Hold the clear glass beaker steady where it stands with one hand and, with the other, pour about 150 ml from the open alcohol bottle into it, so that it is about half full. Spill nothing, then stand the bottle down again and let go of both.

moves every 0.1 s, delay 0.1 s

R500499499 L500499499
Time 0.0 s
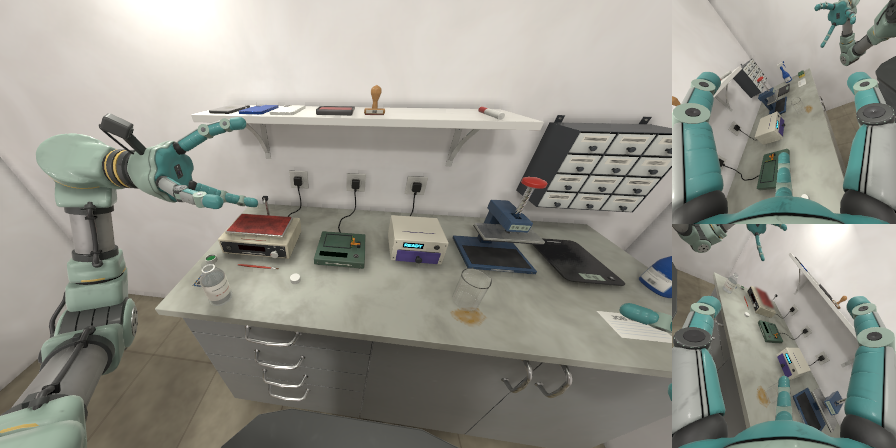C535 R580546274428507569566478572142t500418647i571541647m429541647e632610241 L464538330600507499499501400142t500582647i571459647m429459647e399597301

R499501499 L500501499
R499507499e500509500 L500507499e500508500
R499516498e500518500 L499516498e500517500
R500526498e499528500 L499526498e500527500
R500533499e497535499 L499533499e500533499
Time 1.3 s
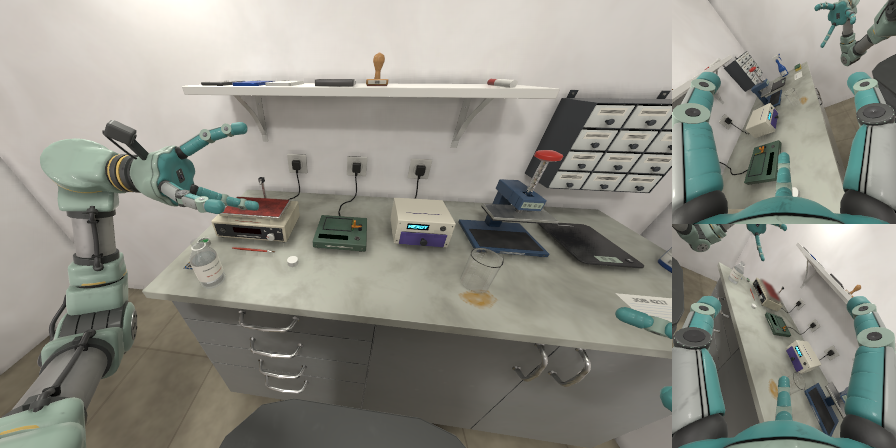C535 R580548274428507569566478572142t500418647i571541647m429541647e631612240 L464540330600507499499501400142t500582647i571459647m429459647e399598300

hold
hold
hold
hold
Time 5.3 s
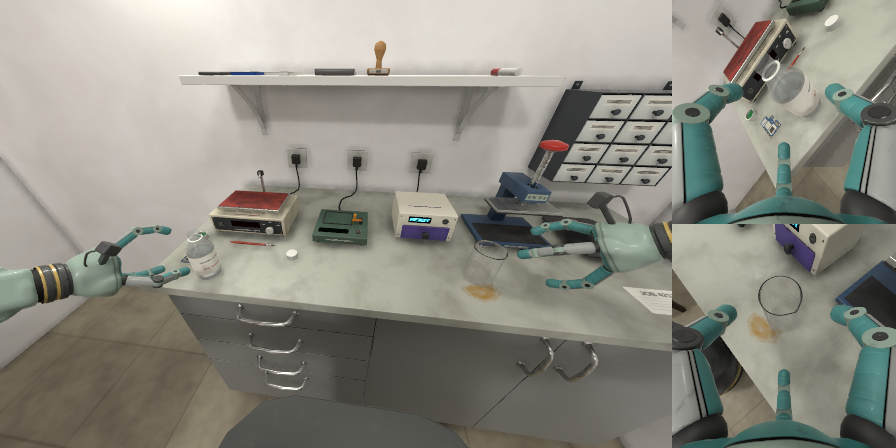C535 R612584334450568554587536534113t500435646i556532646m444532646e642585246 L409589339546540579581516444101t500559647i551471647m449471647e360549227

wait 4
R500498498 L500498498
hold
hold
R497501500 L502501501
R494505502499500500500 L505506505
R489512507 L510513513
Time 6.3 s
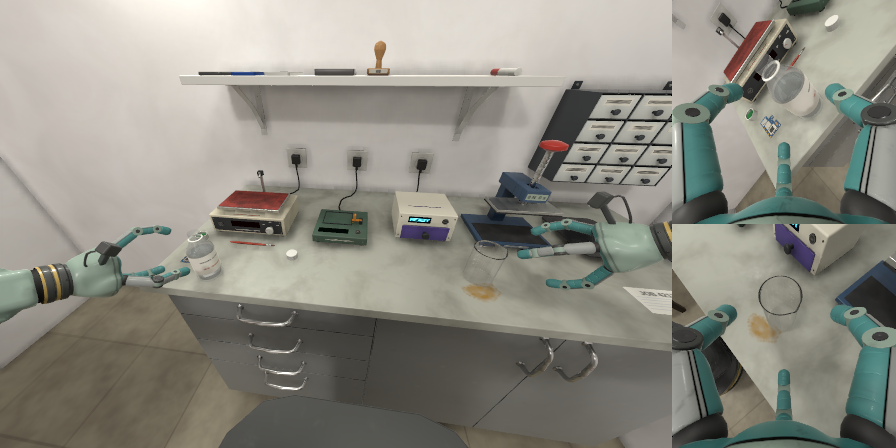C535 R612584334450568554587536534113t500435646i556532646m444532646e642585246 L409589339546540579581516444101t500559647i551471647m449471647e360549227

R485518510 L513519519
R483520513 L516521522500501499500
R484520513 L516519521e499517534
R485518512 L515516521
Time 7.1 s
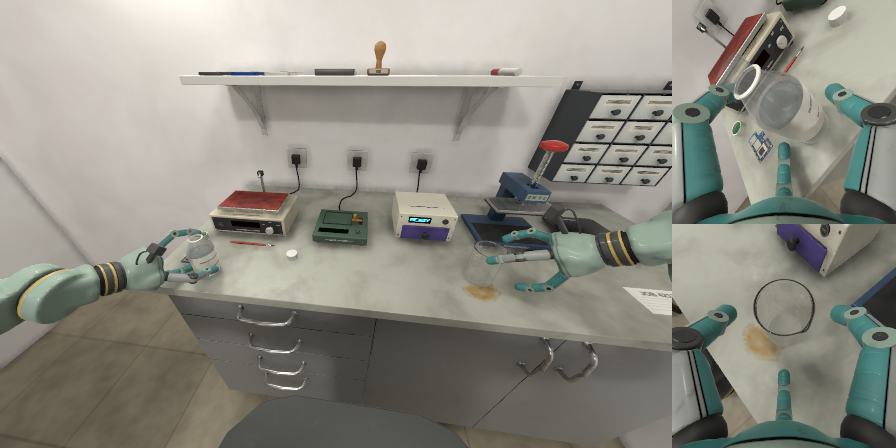C535 R603595341450568553586537534113t500435646i556532646m444532646e638593251 L418600351548540578581515443101t500559647i551471647m449471647e360556244

R494508506 L508502512
R496505503 L505500507
L503499503
hold
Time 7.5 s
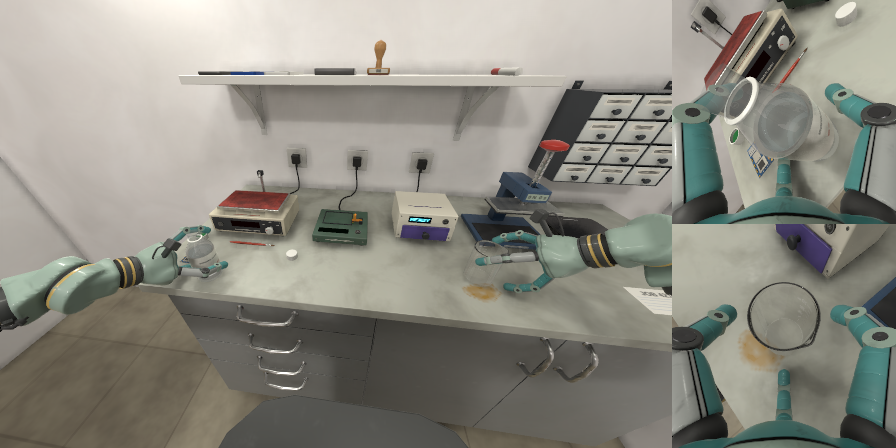C535 R601599344450568553587537534113t500435646i556532646m444532646e636595253 L421601356547540579581516444101t500559647i551471647m449471647e360560249

hold
hold
Lt500483500i489506500m511506500
Lt500487501i490506500
Lt500491502i490506500m511506500
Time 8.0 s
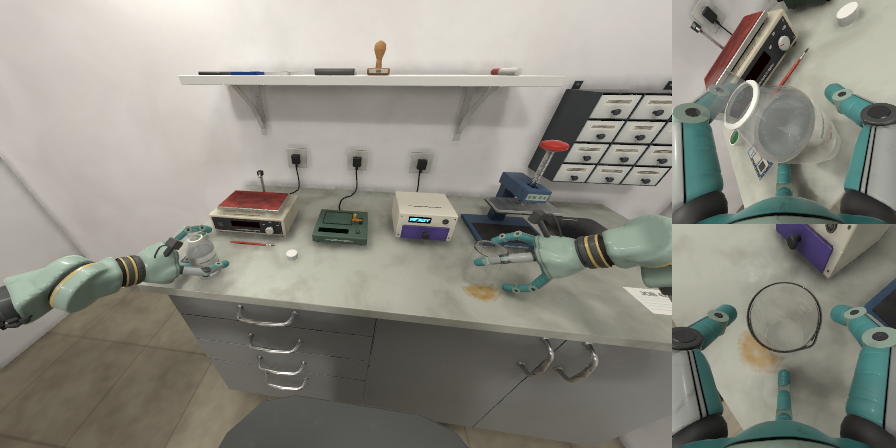C535 R601599344450568553587537534113t500435646i556532646m444532646e636596253 L421601356547540579581516444089t500551647i546473647m454473647e360560250

Lt500493503i492504501m510506500
Lt500492502i493504501m509505500
Lt500489501i493504501m509505500
Lt500487499i492505500
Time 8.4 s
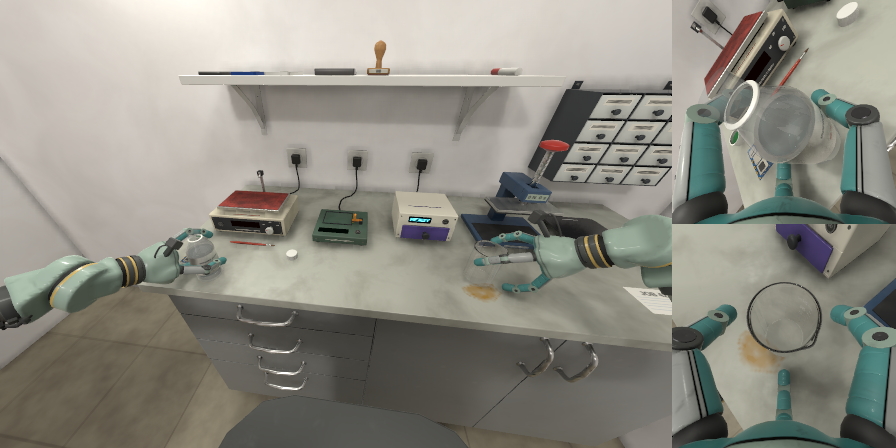C535 R601599344450568553587537534113t500435646i556532646m444532646e636596253 L421601356547540579581516444068t500542650i538478648m464479647e360560250

Lt500486498i492505499m509506498
Lt500484497i492505499
Lt500484496i492505499m508508498
Lt500483496
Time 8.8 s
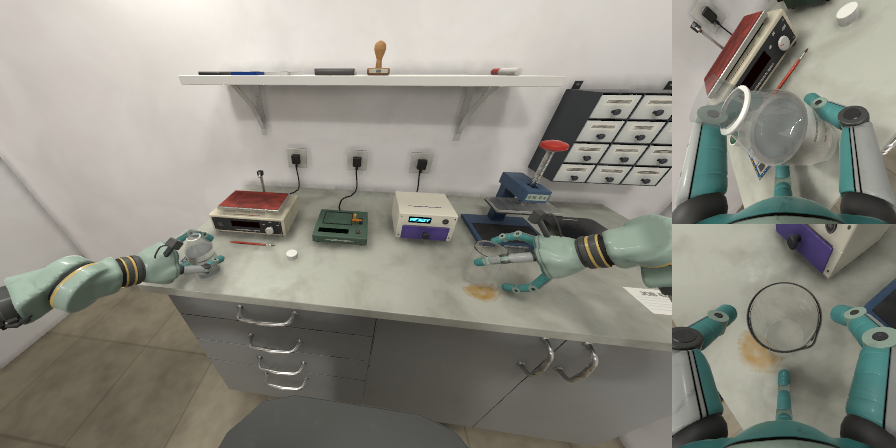C535 R601599344450568553587537534113t500435646i556532646m444532646e636596253 L421601356547540579581516444056t500534650i530482647m467477648e360560250

Li495504500
Li496504500m507510498
hold
Rt500506500i496497500m504497500
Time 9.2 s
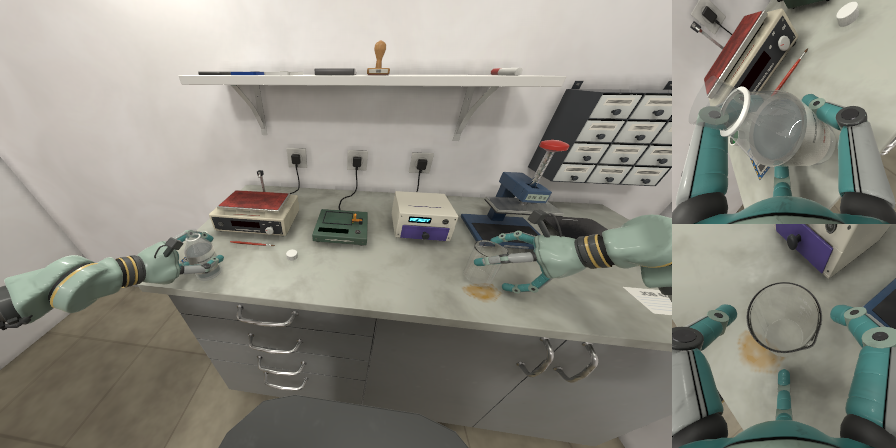C535 R601599344450568553587537534113t500435646i556532646m444532646e636596253 L421601356547540579581516444055t500532650i529482648m467476648e360560250

Rt500514500i489494500m511494500 L502497499
Ri489494500m511494500 L505494499
Ri489494500m511494500 L512488499500502500500
Rt500503500i495497500m505497500 L520483500501504500500
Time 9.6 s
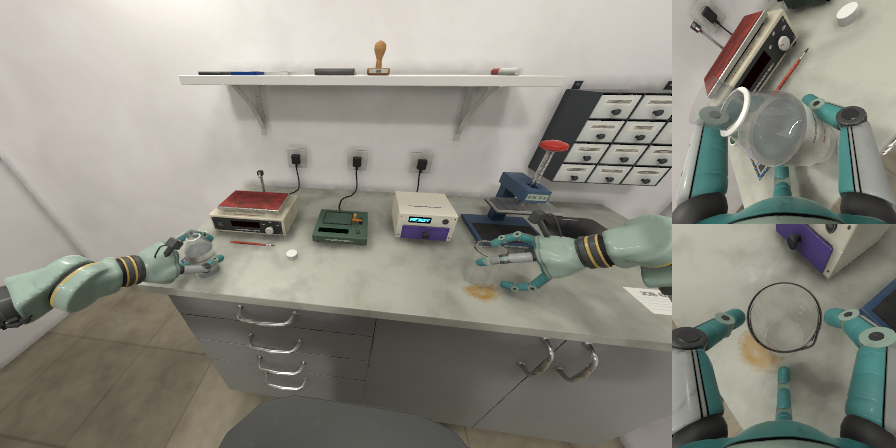C535 R601599344450568553587537534093t500446647i548528646m452528646e636596253 L421601356547540579581516444056t500532650i529482648m467476648e360560250

Rt500502500i495497500m505497500 L533477501501506500500
Rt500505500i496498500m504498500 L545473502501509500500
Rt500499500i496497500m504497500 L556471502500511501500
Rt500505500i488493499m512493499 L563472503500512501500
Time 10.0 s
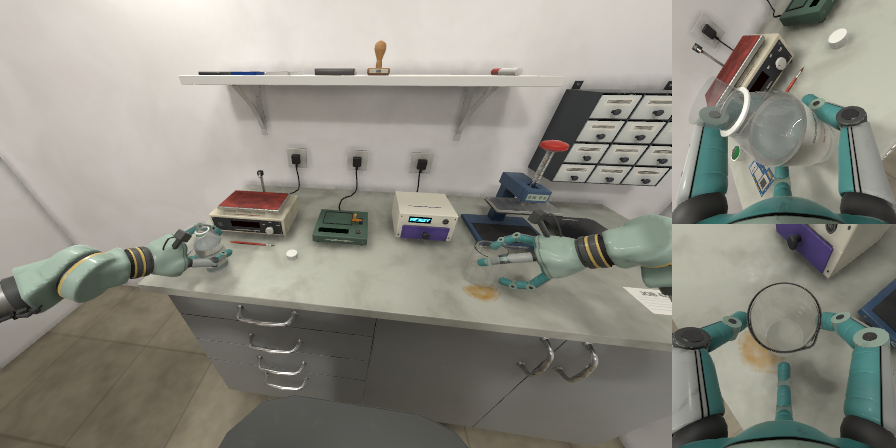C535 R601599344450568553587537534079t500451646i541524646m459523646e636596253 L432594357552540576577516438055t500532650i529482648m467476648e362563256

Rt500512499i480488496m519489496 L568474504500513500500
Rt500518497i476486493m523487493 L571477504500513500500
Rt500514498i482488495m513493496 L572479504500513500500
Rt500509498i488491497m504498499 L573480504501513500500
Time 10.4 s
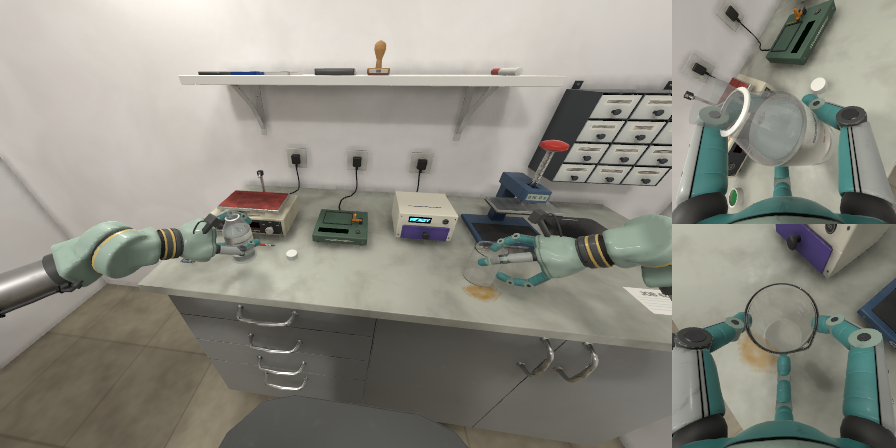C535 R601599344450568553587537534067t500452647i536522646m471517645e636596253 L450588358561540569569516430055t500532650i529482648m467476648e366568267

Rt500505499i493492498m498501501 L574482504500513500500
Rt500503500i496493499m494503502 L574483505500512500500
Rt500502500i498494499m492504502 L574484505500512500500
Rt500501500i499495500m495503501 L574485505501512501500e548501556
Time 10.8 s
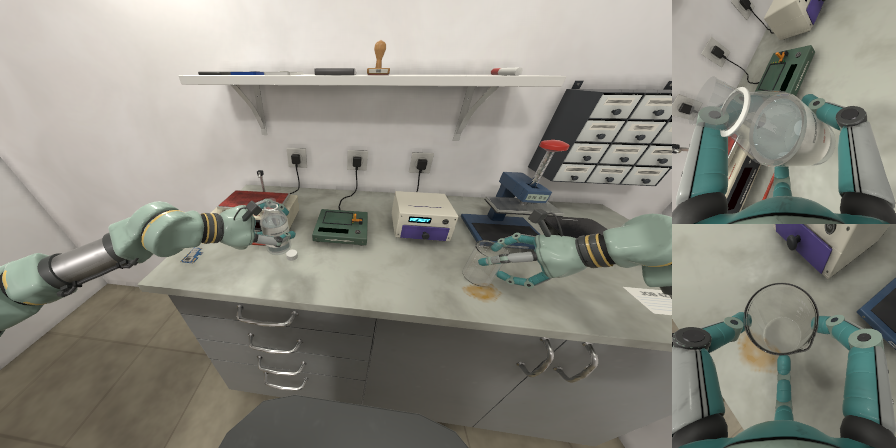C535 R601599344450568553587536534069t500450646i536522646m469517645e636596253 L477582360571540558557516420055t500532650i529482648m467476648e379573290

Rt500501500i500497500 L574485504503512502500
Rt500504500i498497500m501500500 L574486504505512504500
Rt500507499i494494498m505497499 L574488504508512507500
Rt500509499i491493498m507496498 L575488504510512509500
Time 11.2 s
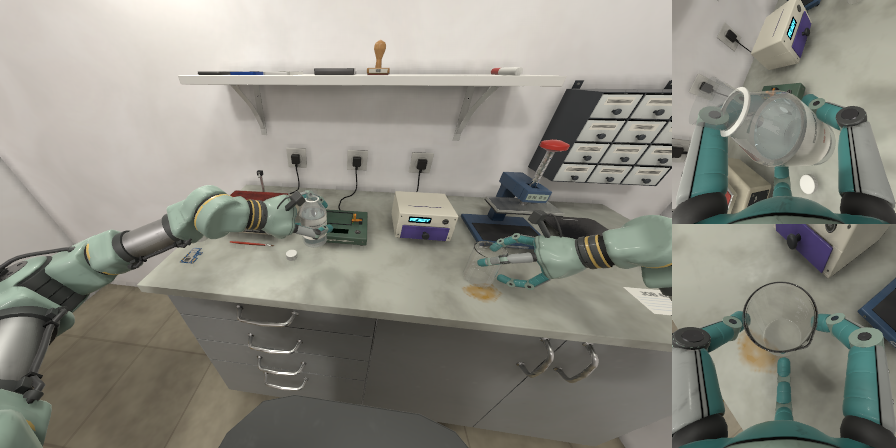C535 R601599344450568553587537534072t500450647i538521647m466519646e636596252 L500578361577541550546520413055t500532650i529482648m467476648e395572306

Rm506497499 L575489504513511512500
L575490504514511513500
Rt500506500i494493499m500500501 L574491504515511515500
Rt500505500i496494500m498501501 L573492504516510516500
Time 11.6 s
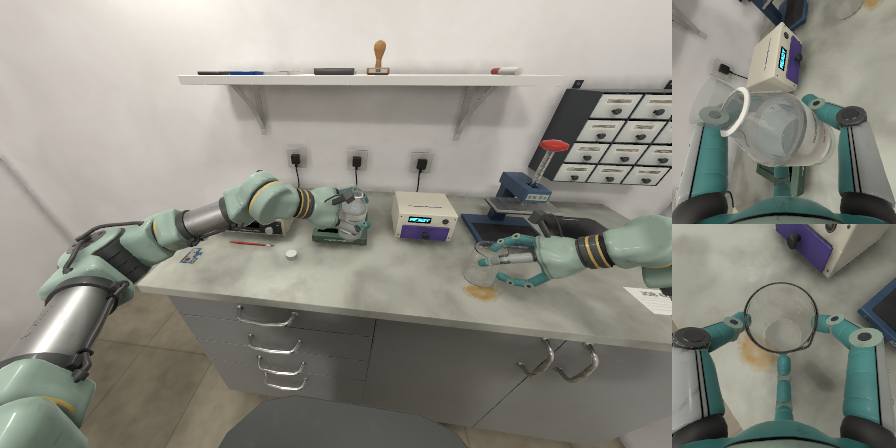C535 R601599344450568553587537534068t500451646i537521646m470517645e635596252 L524575363577544546531537412055t500532650i529482648m467476648e416566318

Rt500504500i497496500m497501501 L572492504516510517500
Rt500503500i497497500 L570494503516510518500
Rm498501500 L569495504516509519500
Ri497497500 L567496504516508519500
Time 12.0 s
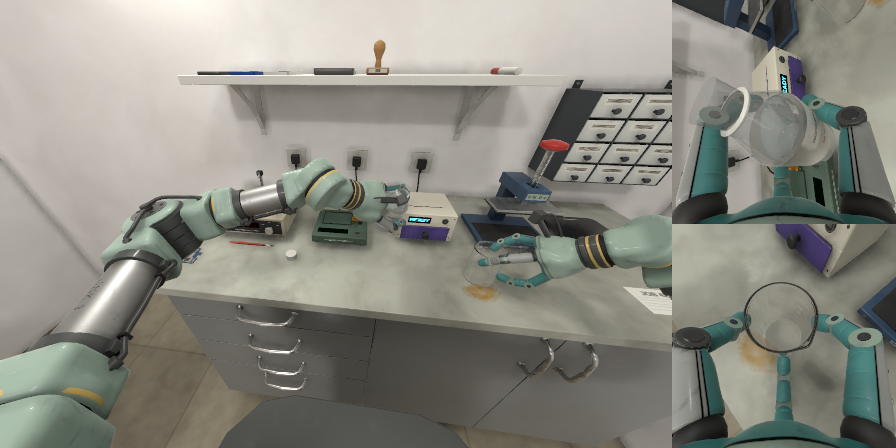C535 R601599344450568553587537534071t500450646i538521647m468518646e635596252 L544574365574549545515553417055t500532650i529482648m467476648e433559323

Rt500503500i497498500m498501500 L565497504516508519500
Ri497497499m500501500 L563498503515507519500
Rt500504500i495496499m501500500 L559499503514506518500
Rt500506500i494495499m503499500 L555500503512505517500
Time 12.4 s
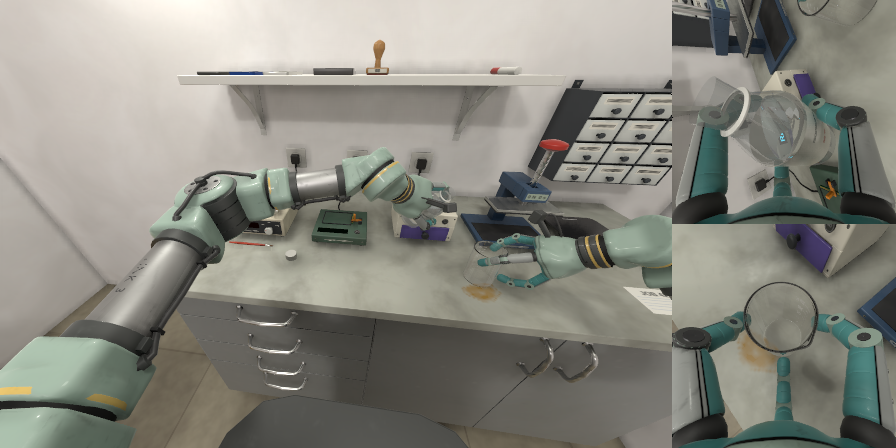C535 R600599344450568553587537534072t500450647i538522647m467519646e635596252 L568574366566557548492569428055t500532650i529482648m467476648e463546323

Rt500507500i494495499 L547501503510505514500
Rt500506500 L539501502508504512500
Rt500504500i496495499m500500499 L527500501506503508500
Ri497496499m499501500 L518500500504501506500
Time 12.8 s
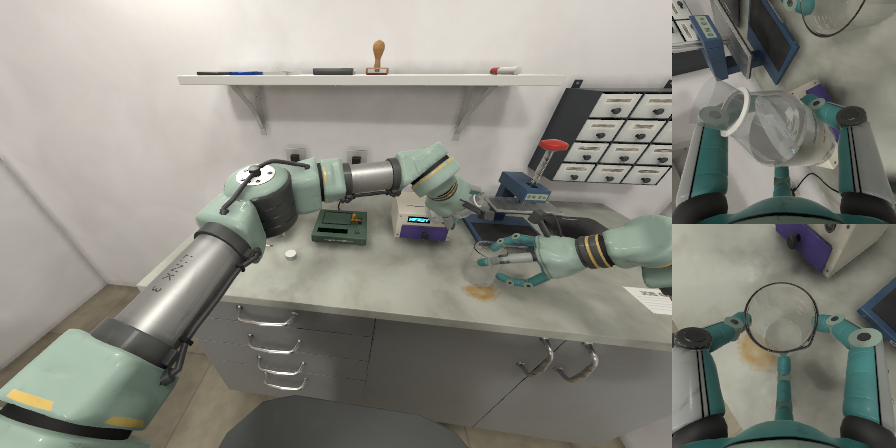C535 R600599344450568553587537534069t500451647i537522647m469518646e635596253 L583575368560562551477574437055t500532650i529482648m467476648e481542318

Rt500503499m498501500
Rt500502500i497497500m498501501
Rm498501501 L500498499501500500500
hold
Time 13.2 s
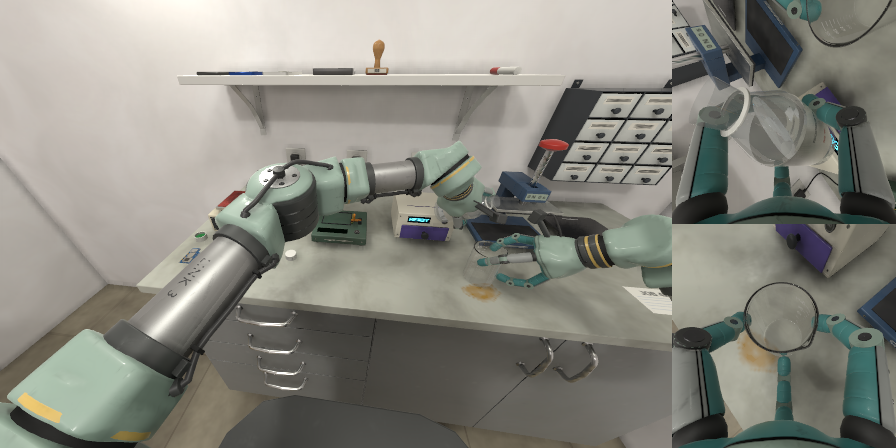C535 R600599344450568553587537534071t500450647i538522647m468519646e635596253 L586575368558563552474575439055t500532650i529482648m467476648e484542316

Rt500505499i496496499m501499499
Ri495495499m502499499
L498498498
Rt500503500i496495499
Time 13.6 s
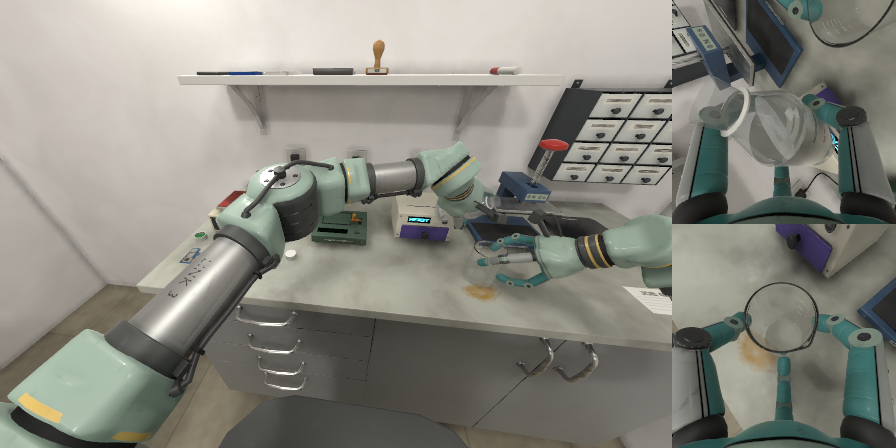C535 R600599344450568553587537534070t500451646i538522647m468519646e635596253 L586575368558563552474575439055t500532650i529482648m467476648e485542316

R498498499i497496499m499500500
Rt500502500m498501500
Ri497497500m498501501
R498498499t500503500
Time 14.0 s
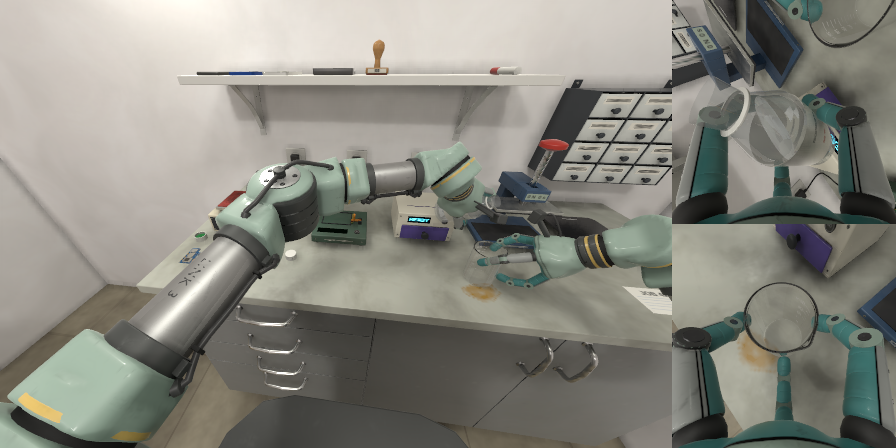C535 R600599344450568553587537534071t500450646i538522646m467519646e635596253 L586575368558562552474575439055t500532650i529482648m467476648e484542316

Rt500505500i495495499m502499500
Rt500506500i494494499m503498499
Rt500505500
Rt500503500i496495499m501500500
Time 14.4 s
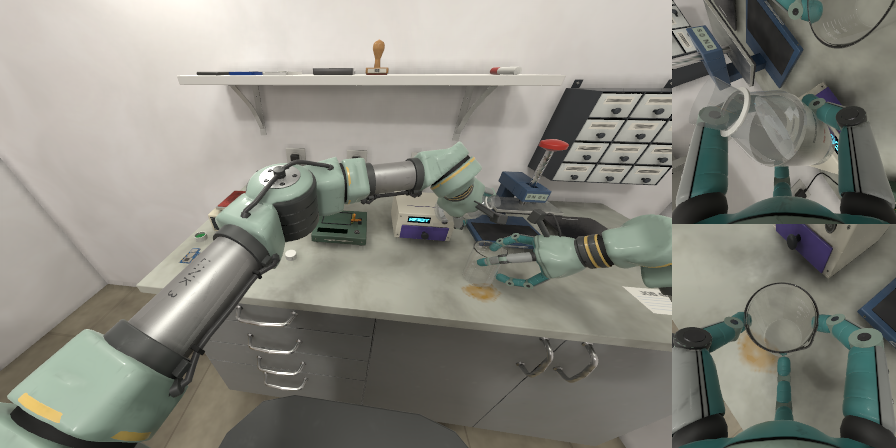C535 R600599344450568553587537534070t500451647i537522647m468518646e635596253 L586575368558562552474575439055t500532650i529482648m467476648e484542316

Ri497496500m498501501 L497500500502500502500
Rt500502500 L496504502507500506500
Ri498497500 L495508503511500510500
Rm498501500 L495509503514500512500
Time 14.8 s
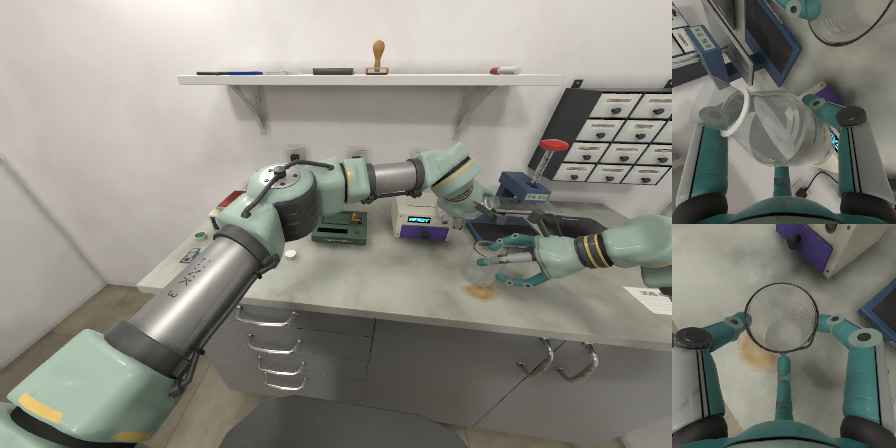C535 R600599344450568553587537534071t500451647i538522647m467519646e635596253 L586576369556562555472576442055t500532650i529482648m467476648e485542316

Rt500502500 L495509502515500512500
L495508501515500512500
L496507500513500511500
Rt500505499i495495499m503499499 L497504499510500508500
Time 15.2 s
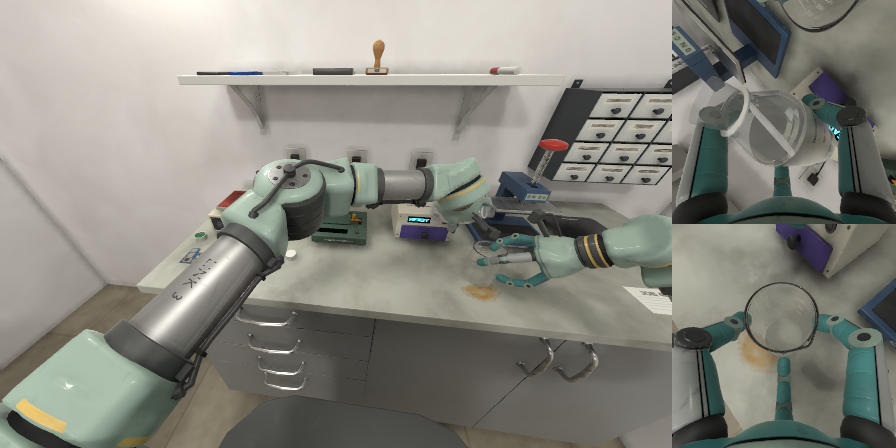C535 R600599344450568553587537534073t500450647i538522647m466520646e635596253 L585579370549560563463580453055t500532650i529482648m467476648e487540314

Rt500506499i494494498m504498499 L498502499507500506500
L498500499505500504500
Rt500504500i495495499m501499500 L498499499504500503500
Rt500503500i496495500m499500501 L498498499504500503500
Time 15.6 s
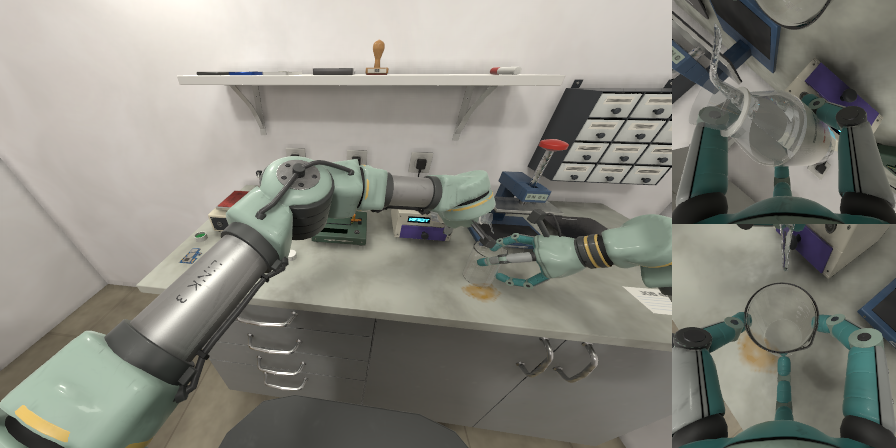C535 R600599344450568553587537534069t500451646i537522646m469518646e635596253 L584581371544557569456581461055t500532650i529482648m467476648e490539313

Rt500502500i497496500m498501501 L498497499504500503500
L498496498504500503500
Rt500502500i497497500m498501500 L498496499504500503500
L498496499504500503500
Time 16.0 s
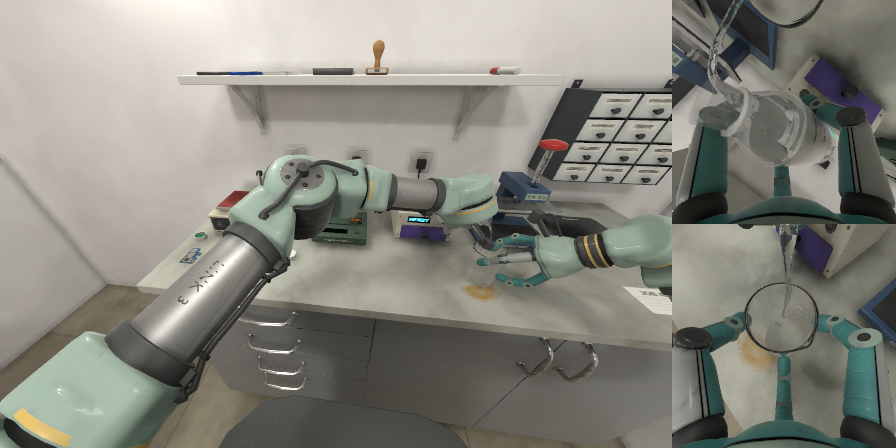C535 R600599344450568553587537534071t500451647i537522647m467519646e635596253 L584581371543556571454581464055t500532650i529482648m467476648e490538312

Ri498497500 L498497499504500503500
L498497498504499503500
Rt500503500i497496499m501500500 L498497498504500503500
Rt500504500i496495499m502499500 L499496498504500503500
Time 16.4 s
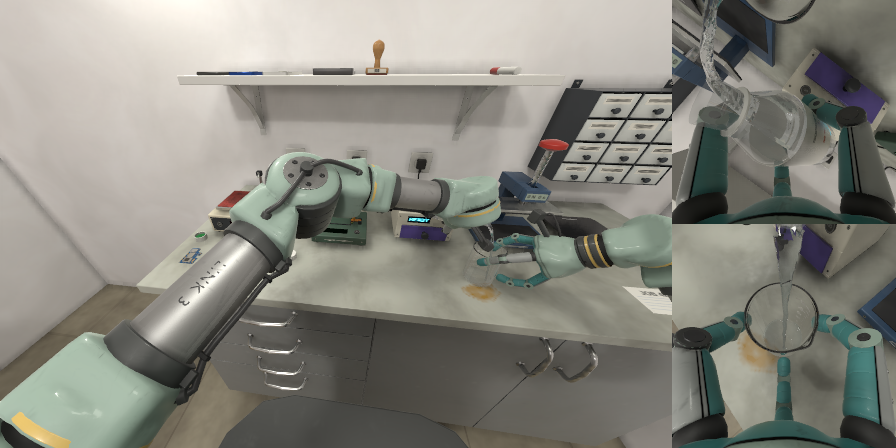C535 R600599344450568553587537534072t500450647i538522647m466519646e635596253 L584580371540554574451581468055t500532650i529482648m467476648e492537311

L499496498504500503500
L499496498503500503500
Rt500503500 L498496498503500502500
Rt500502500i497496500m499501500 L498496499503500502500
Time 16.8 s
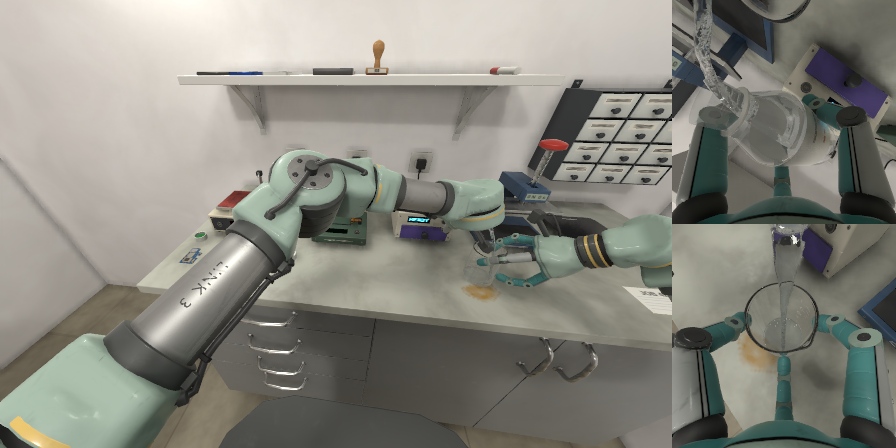C535 R600599344450568553587537534071t500451647i537522647m468519646e635596253 L584580371539552576448580471055t500532650i529482648m467476648e493536310

L498497499503500502500
Ri497497500m498501500 L498497499503500503500
L498497498504500503500e505504498
Ri498497499 L499496498
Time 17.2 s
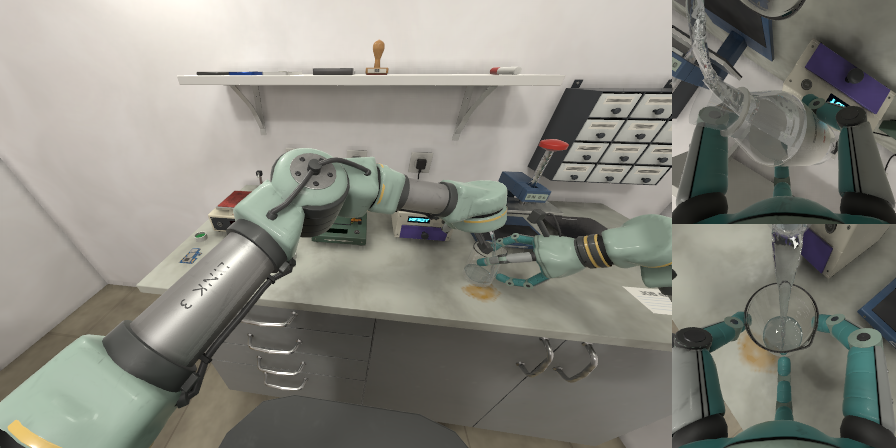C535 R600599344450568553587537534072t500450647i538522647m467519646e635596253 L584579371538551577446580473055t500532650i529482648m467476648e494536310

Ri497496499 L499497498503500502500
Rt500503500i496496499m501499500 L499497498503500502500
Rt500505499i495495499m502499499 L499497498503500503500
Rm503498499 L499496498503500502500
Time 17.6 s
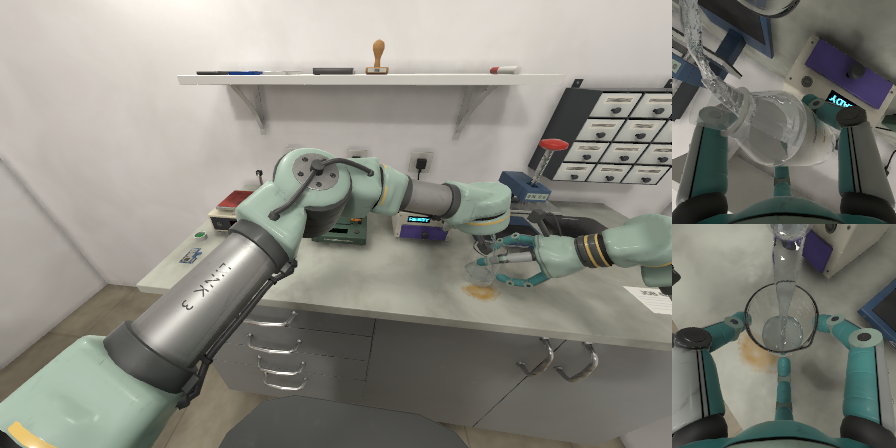C535 R600599344450568553587537534072t500450647i537522647m466519646e635596253 L584578371536549579444579477055t500532650i529482648m467476648e495535309

L499496498503500502500
Rt500503500i496495499m500500501 L498497499503500502500
Rt500502500i497496499 L498497498
Rm498501500 L498497498502500502500
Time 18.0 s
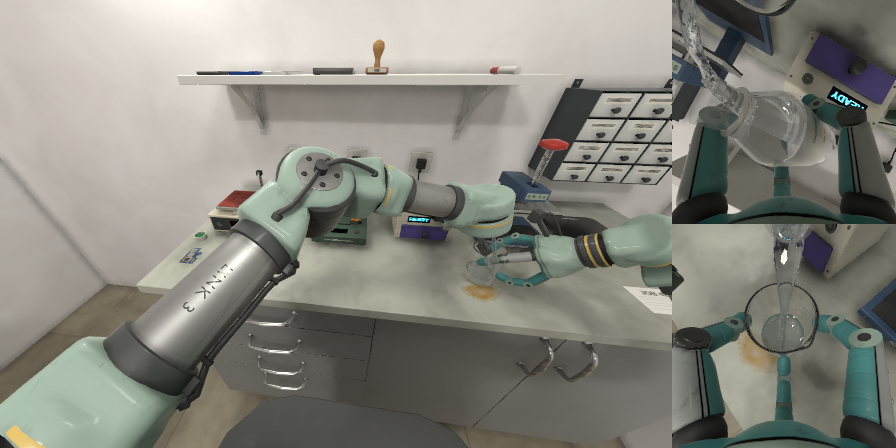C535 R600599344450568553587537534070t500451647i537522647m468518646e635595253 L584578371535547581442579479055t500532650i529482648m467476648e496535308

Rt500502500m498501500 L498497498502500502500
Ri498497500 L499497498502500502500
L499497498502500501500
Rt500504500i496495500m501499500 L499497499502500501500
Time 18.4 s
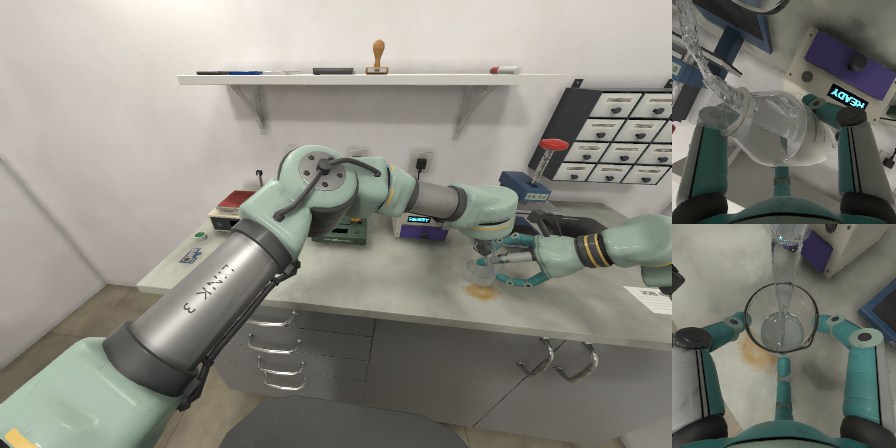C535 R600599344450568553587537534072t500450647i538522647m466519646e635595253 L584578371534546582440578481055t500532650i529482648m467476648e496534308

Rt500505499i494494499m503498499
Rt500506500
Rt500504500i495495499m502499500
Rt500503500i497495499m499501500 L498498498
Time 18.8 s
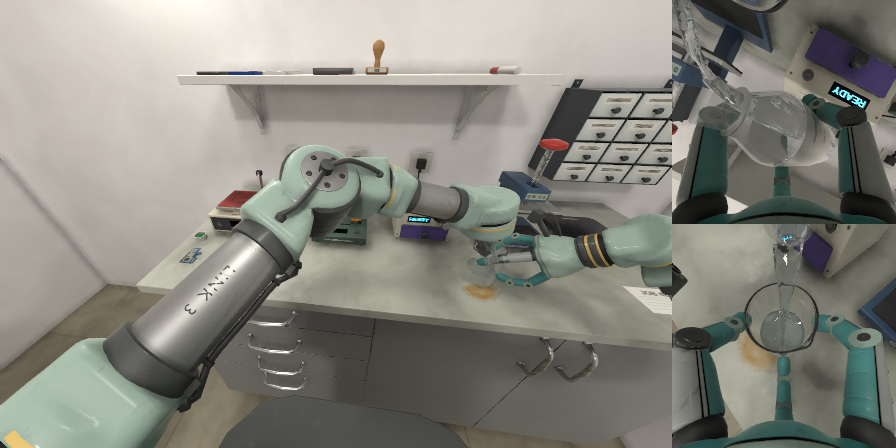C535 R600599344450568553587537534070t500451647i537522647m469518645e635595253 L584577371534545582440578482055t500532650i529482648m467476648e497534308

Ri497496500m498501501
Rt500502500
Ri498497500m498501501
hold
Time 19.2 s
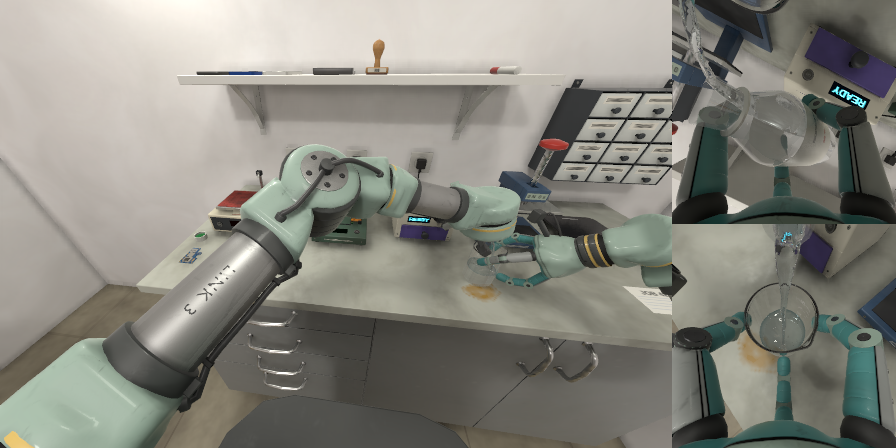C535 R600599344450568553587537534071t500451647i537522647m467519646e635596253 L584577371534545583440578482055t500532650i529482648m467476648e496534308

Rt500502500m499501500
L497499499
Rm499501500
Rm500500499
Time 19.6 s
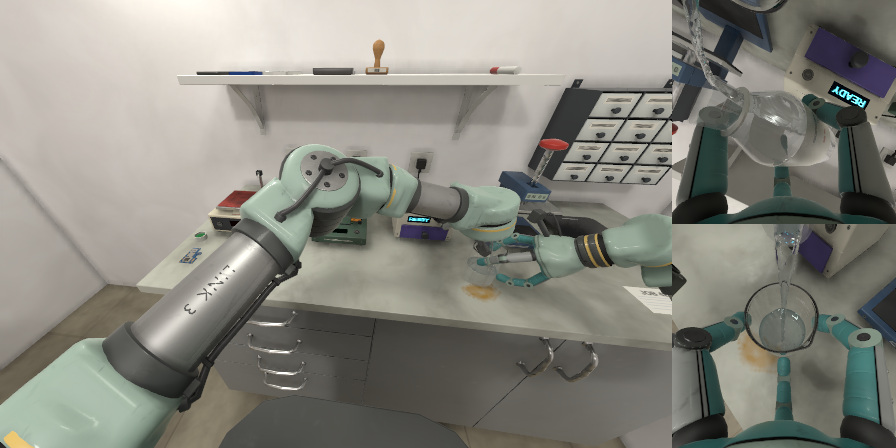C535 R600599344450568553587537534072t500450647i538522647m466520647e635596253 L584577371534545583440578482055t500532650i529482648m467476648e496534308

Rt500504500i496496499m502499500 L497498498
Ri495495499
Rt500505500i495494499m503498500
Rt500504500i496495499m501499500 L498498499
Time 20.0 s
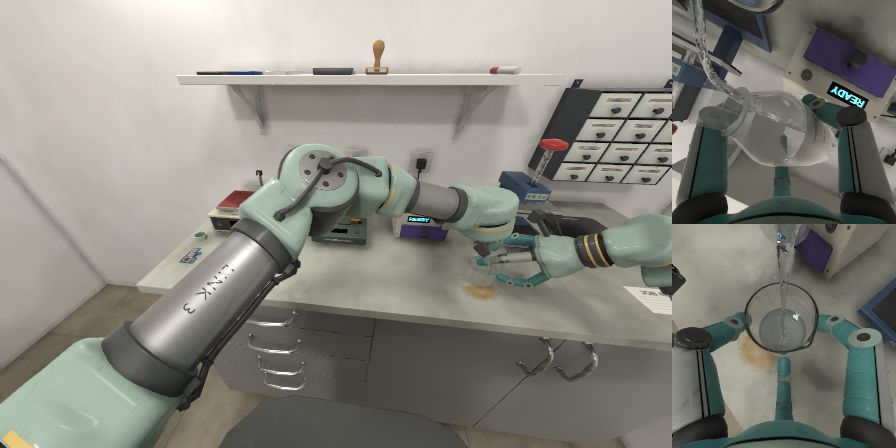C535 R600599344450568553587537534071t500451647i537522647m467519646e635595253 L584577371534545582440578482055t500532650i529482648m467476648e496534308

Rt500503499i497495499
Ri497496499m499501500
Rt500502500m498501500
Ri498497500
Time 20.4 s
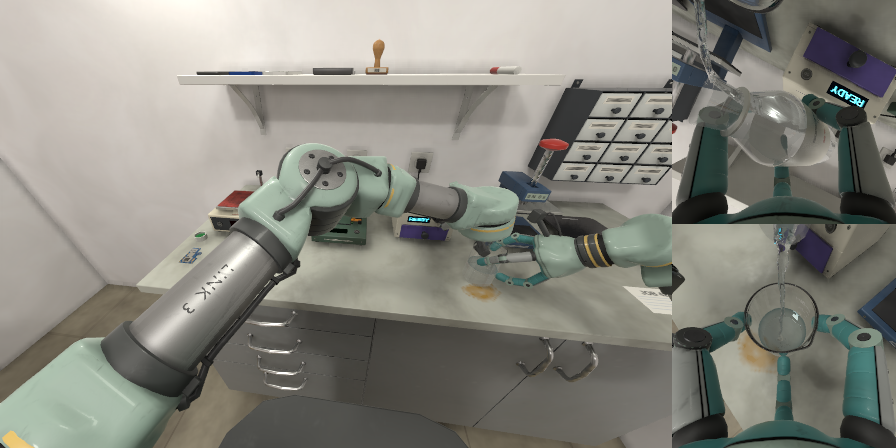C535 R600599344450568553587537534071t500451646i537522647m468518646e635596253 L584577371534545582440578482055t500532650i529482648m467476648e496534308

Rt500502500m498501500
hold
Rt500504500i496496500m501500500
Rt500505500i495495499m502499500
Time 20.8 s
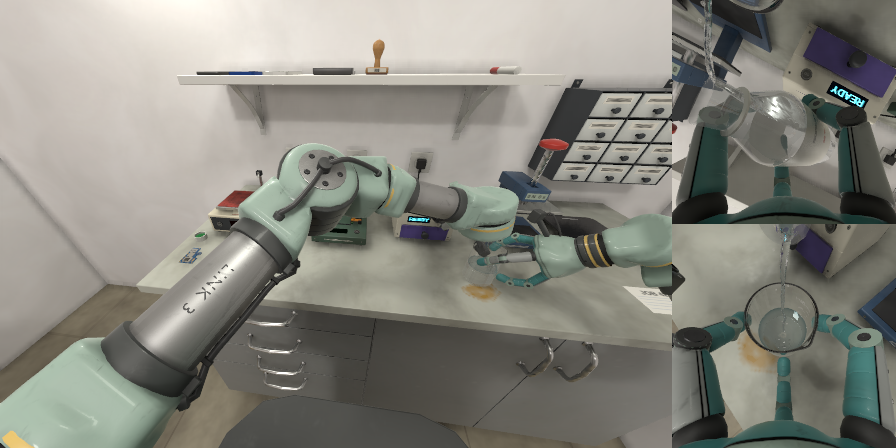C535 R600599344450568553587537534072t500450647i538522647m466519646e635596253 L584577371534545582440578482055t500532650i529482648m467476648e496534308

Ri495494499m503498500
Ri496495499m502499500 L499499499499500499500
Rt500503500m500500499 L500500500497499497500
Ri497496499m498501500 L500502500493499494500
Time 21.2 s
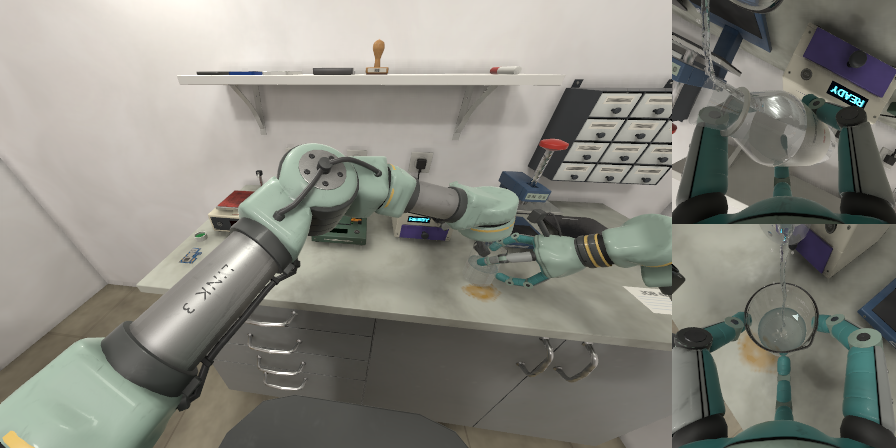C535 R600599344450568553587537534070t500451647i537522647m468518646e635596253 L584577371534545582440578482055t500532650i529482648m467476648e496534308

Rt500502499 L499503500489499491500
Ri498497499 L498505500486500488500
L498505500484500486500
Rt500503500 L498503499482500485500
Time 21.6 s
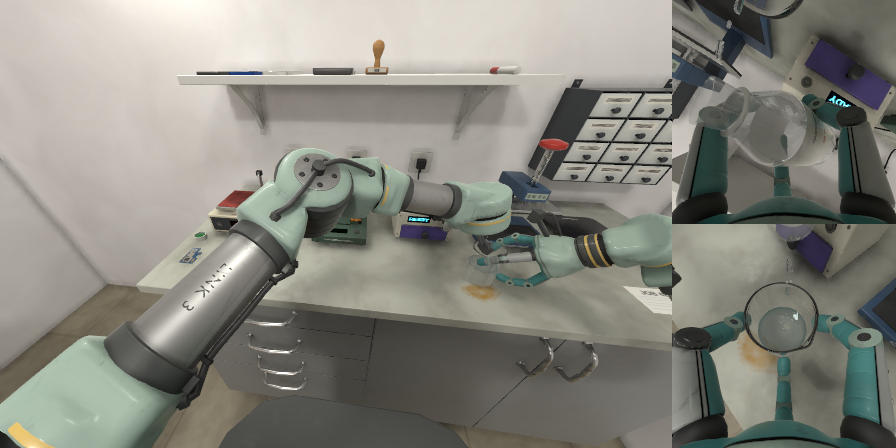C535 R600599344450568553587537534072t500450646i537522647m467519646e635596253 L584579371537551578446580473055t500532650i529482648m467476648e494536310

Rt500504500i496496500m501500500 L499498498482500485500
Ri496495499 L500493497481501485500
L500489496482501485500
Rt500503500 L501487496482501486500
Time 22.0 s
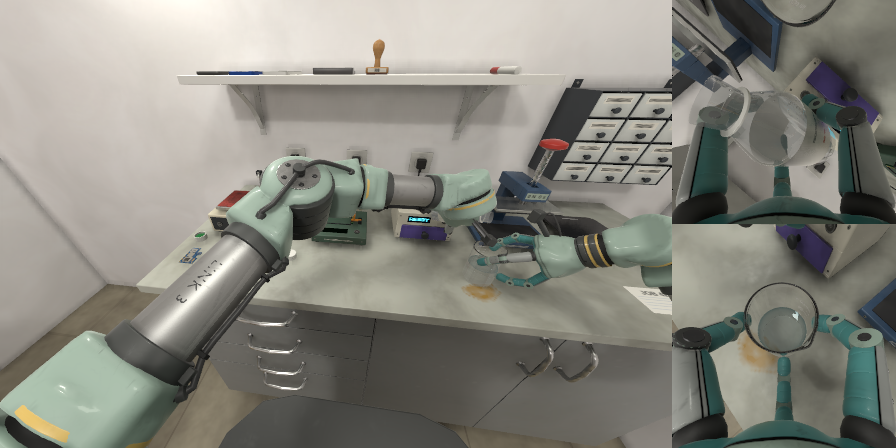C535 R600599344450568553587537534071t500451646i537522647m467519646e635596253 L584580371545558567459581457055t500532650i529482648m467476648e489539313

Ri497496500m499500500 L501487495484500487500
Rt500502500i498497500 L501488495487500489500
L500490496490500492500
L499493497494500495500
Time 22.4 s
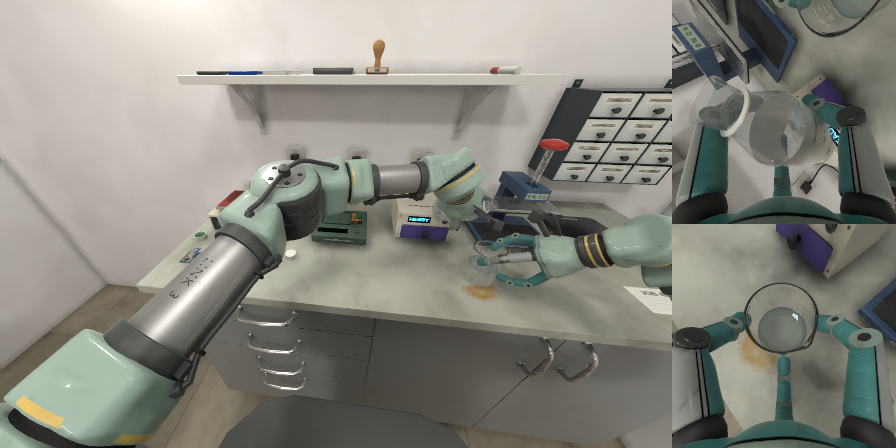C535 R600599344450568553587537534072t500450647i537522647m467519646e635596253 L586576369555562555472576442055t500532650i529482648m467476648e485541316

Rt500503500i497496499
Rt500504500i496495499m501500500
Rm501499500
hold
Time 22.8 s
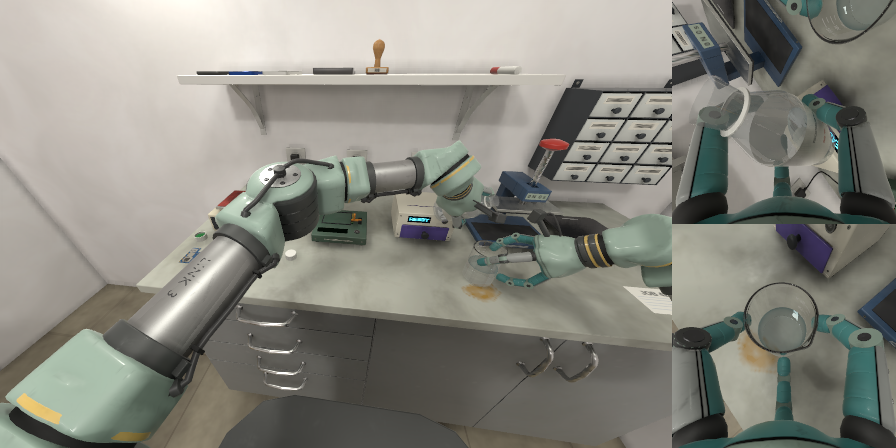C535 R600599344450568553587537534071t500450647i537522647m467519646e635596253 L586575369557563553474575439055t500532650i529482648m467476648e485542316

hold
Rt500503500i497496500m499501500
Rt500502500i498497500
hold
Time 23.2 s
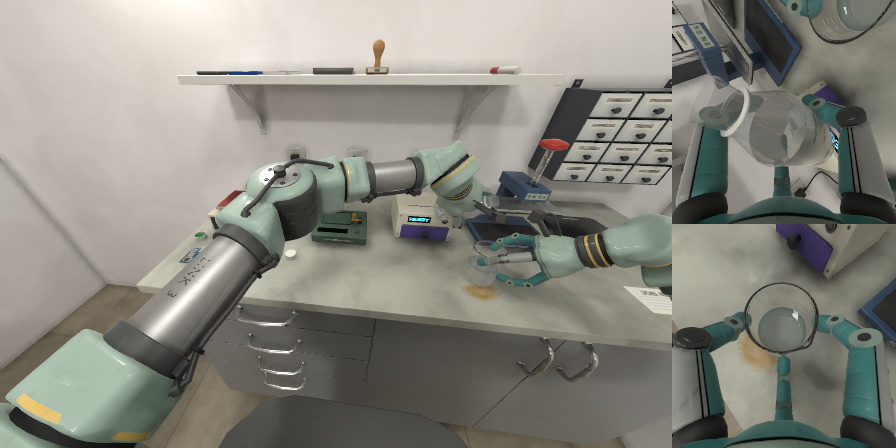C535 R600599344450568553587537534071t500450647i537522647m467519646e635595253 L586575369557563553474575439055t500532650i529482648m467476648e484542316

Rm499501500
Rt500503500i497496499m501500500 L497498498499500499500
Rt500505500i496495499m502499500 L494498497499500498500
Ri495495499 L486497497497499496500
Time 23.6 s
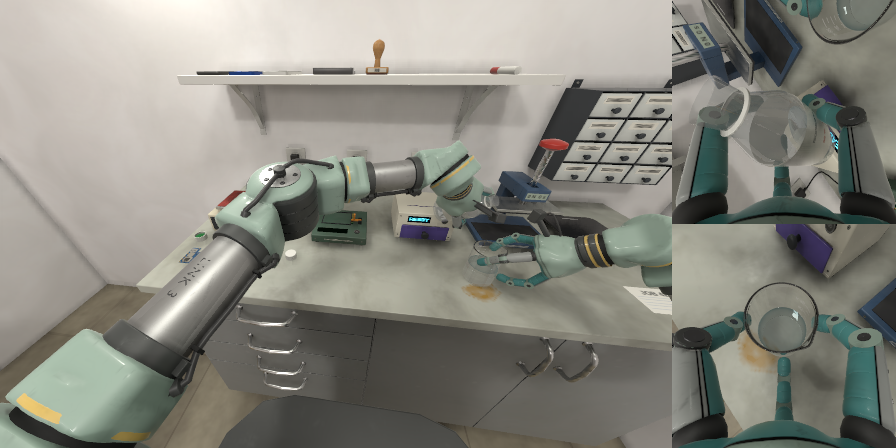C535 R600599344450568553587537534072t500450647i537522647m467520646e635595253 L586575369557563552474575439055t500532650i529482648m467476648e484542316

Ri496495499 L476496496496498493500
Rt500503500 L465495496494497490500e457511516
Ri497496500m499500500 L455495494491496487500
Rt500502500m498501500 L446496494489495485500
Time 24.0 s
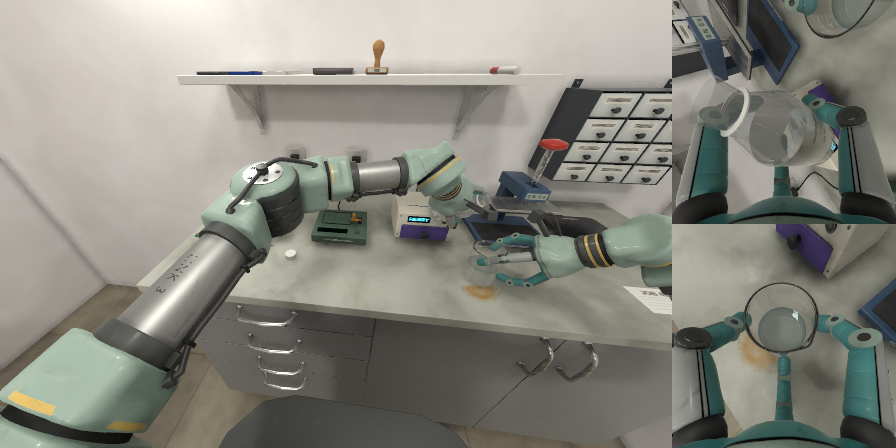C535 R600599344450568553586537534070t500450647i537522647m468519646e635596253 L579575368561561551481573435055t500532650i529482648m467476648e472544321

Ri498497500 L440497493488494483500
Rm498501500 L436497493487494482500
L435498493486493481500
Ri497496499m501500500 L434499493485492481500
